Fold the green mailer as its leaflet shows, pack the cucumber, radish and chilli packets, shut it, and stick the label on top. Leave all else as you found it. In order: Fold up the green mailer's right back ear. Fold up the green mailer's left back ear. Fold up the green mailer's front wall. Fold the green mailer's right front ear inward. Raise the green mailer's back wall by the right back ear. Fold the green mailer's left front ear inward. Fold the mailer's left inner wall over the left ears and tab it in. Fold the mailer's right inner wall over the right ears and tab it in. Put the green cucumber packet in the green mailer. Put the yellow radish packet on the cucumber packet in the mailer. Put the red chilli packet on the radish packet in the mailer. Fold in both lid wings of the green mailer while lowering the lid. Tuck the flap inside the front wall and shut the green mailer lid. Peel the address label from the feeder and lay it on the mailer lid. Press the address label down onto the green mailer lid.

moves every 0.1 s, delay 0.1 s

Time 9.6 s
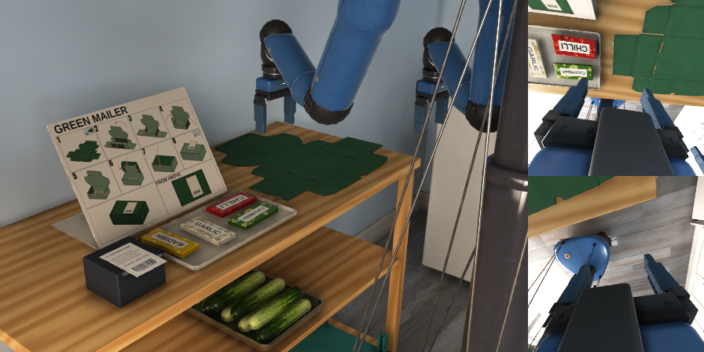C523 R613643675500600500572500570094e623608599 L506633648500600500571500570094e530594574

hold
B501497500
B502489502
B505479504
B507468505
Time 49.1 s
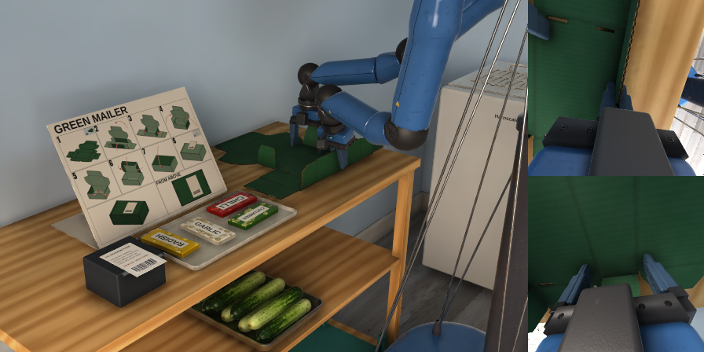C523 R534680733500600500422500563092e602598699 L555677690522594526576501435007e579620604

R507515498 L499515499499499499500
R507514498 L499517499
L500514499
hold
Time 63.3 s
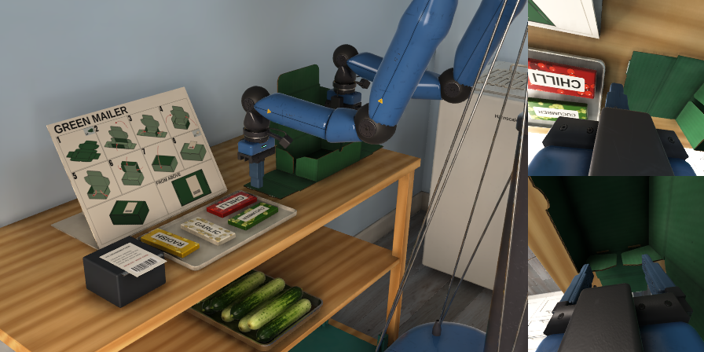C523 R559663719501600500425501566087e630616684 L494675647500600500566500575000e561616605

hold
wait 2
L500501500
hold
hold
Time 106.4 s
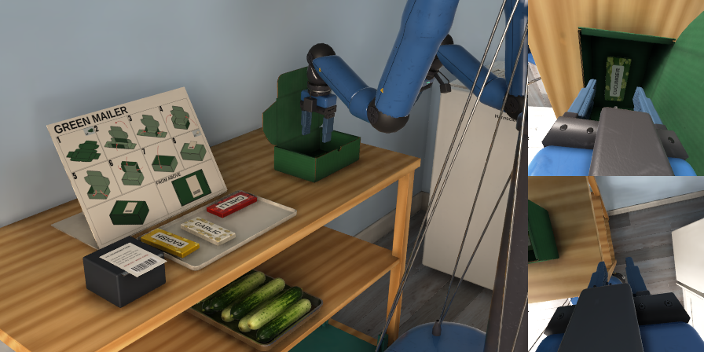C523 R609649738469591529566498575034e666620655 L535656690497600505433494574066e571615620

L464494442503520507500
L466495441501521508500
L468496441500522509500
L468498441498522509500
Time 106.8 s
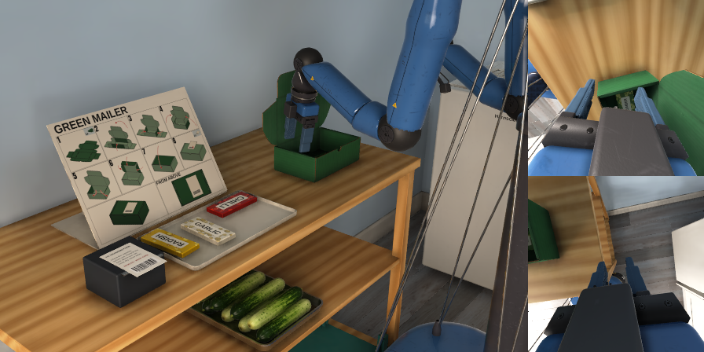C523 R609649738469591529566498575034e666620655 L517652661488598513464484592071e577620599

L466500441496521508500
L463504443495521505500
L459509446494520503500
L455513450494519501500
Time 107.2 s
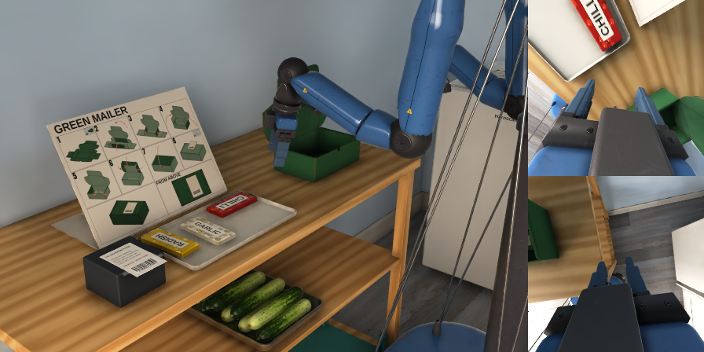C523 R609649738469591529566498575034e666620655 L501654637484598512496487599071e578621594

L453515453494517498500
L451515455495515497500
L451514455497514496500
L451512455498514496500
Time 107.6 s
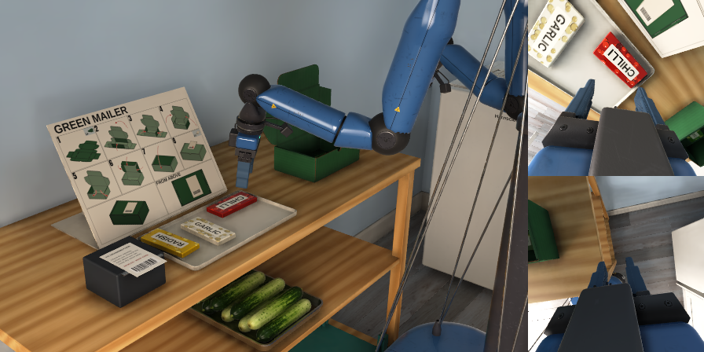C523 R609649738469591529566498575034e666620655 L483659620490599509517493598071e567619595

L451510454499514497500
L453508452499513498500
L454506450499514500500
L455506449499516503500
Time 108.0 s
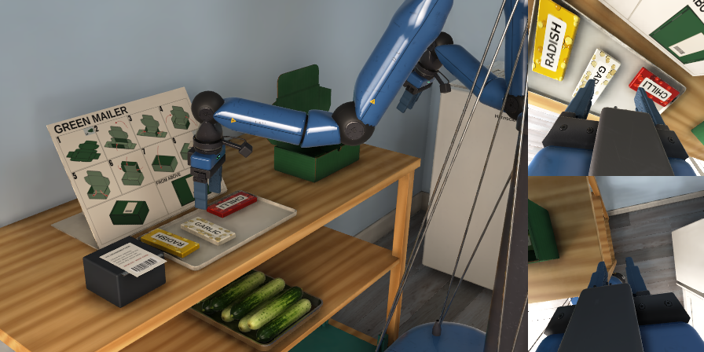C523 R609649738469591529566498575034e666620655 L462663600496599510536492593071e546612592

L458506449499516505500
L466505458498514507500
L476504470497511507500
L488502484498507504500
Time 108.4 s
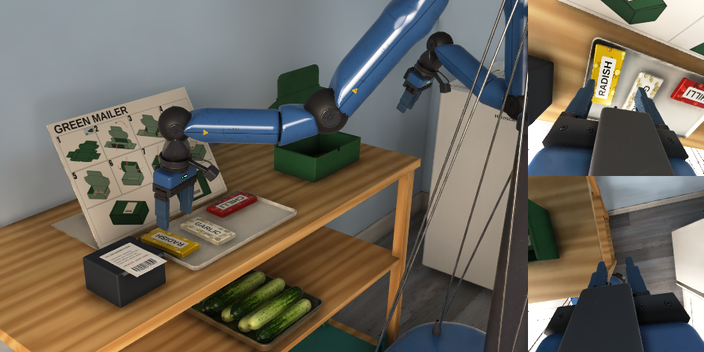C523 R609649738469591529566498575034e666620655 L445666581491599509556497583071e531603584

L497500495
L499500499499500501500
hold
L500500500
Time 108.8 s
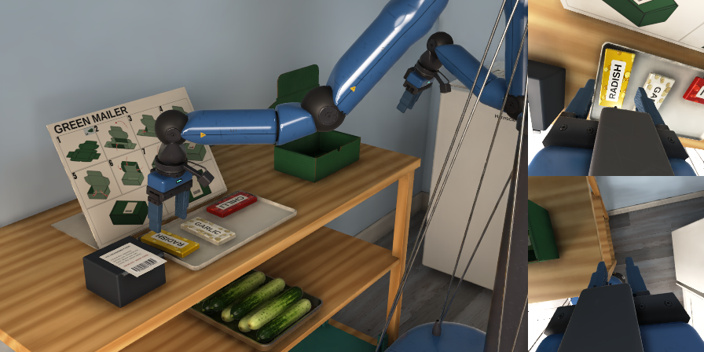C523 R609649738469591529566498575034e666620655 L443666578489599508560500580071e529601583

L502503502501500499500
L504506505503500498500
L506508507504500498500
L508511508504500497500
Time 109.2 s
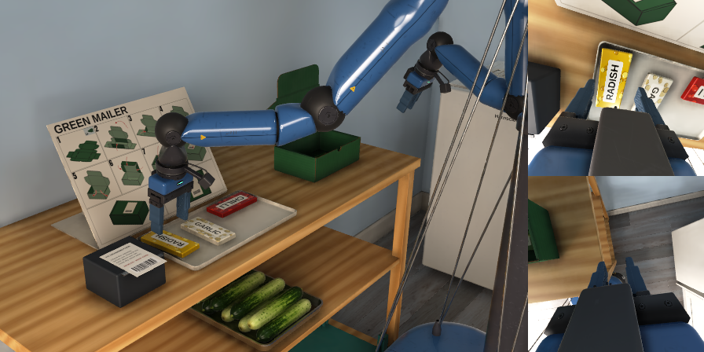C523 R609649738469591529566498575034e666620655 L445669580491599512560496580071e529601583

L507515507503500497500
L503515504502500499500
L501512502
L501508501
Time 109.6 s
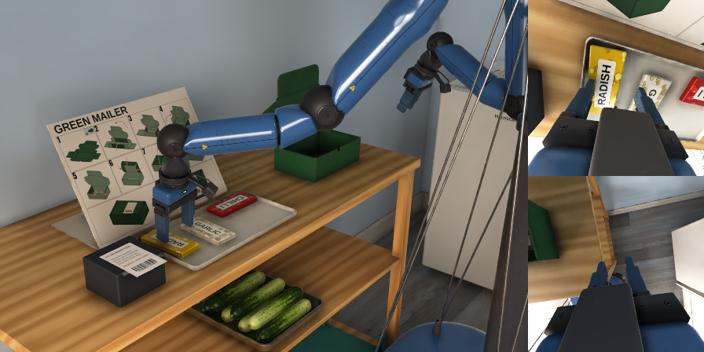C523 R609649738469591529566498575034e666620655 L447674582494599515559492580071e528601583

L501503501
L502502503501500499500
L503502504
L504502504
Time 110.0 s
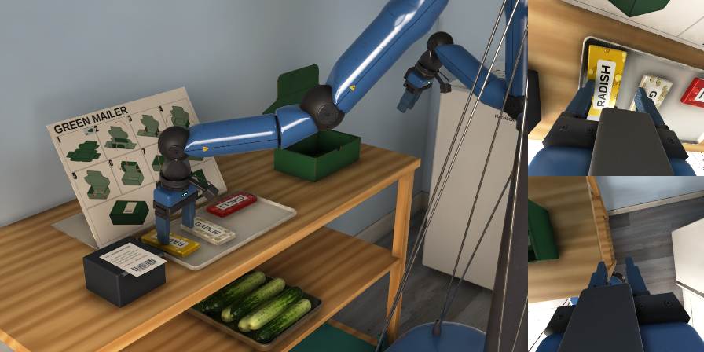C523 R609649738469591529566498575034e666620655 L447675583494599515559492580072e528600583

L503497503
L501491501500500500500
L496487495498500502500
L493489489495500503500
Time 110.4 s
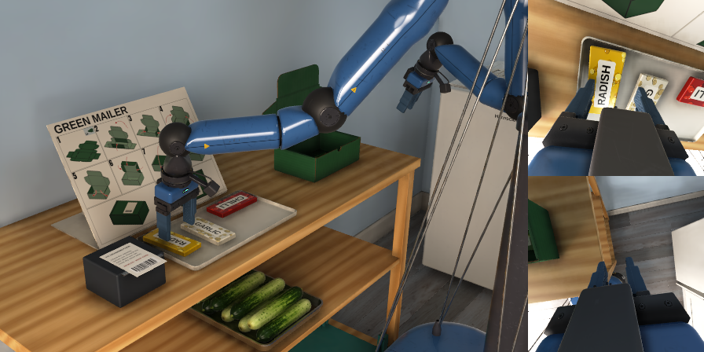C523 R609649738469591529566498575034e666620655 L447672583492599514559493580071e530602583

L493491489495500503500
L494493492497500502500
L497497496498500501500
L499499499
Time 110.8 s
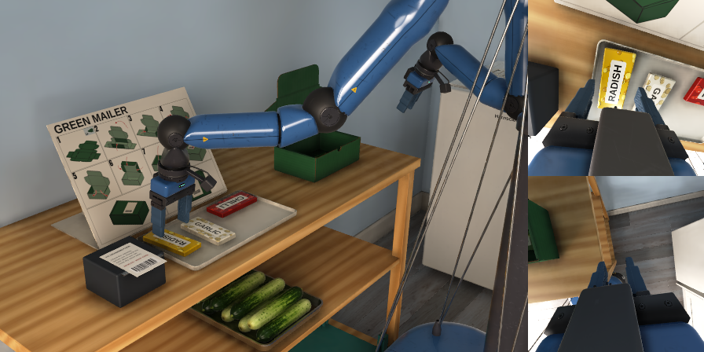C523 R609649738469591529566498575034e666620655 L444669579489599509560500580071e530602583

hold
hold
L501504500500500500495
L501509500
L501515500
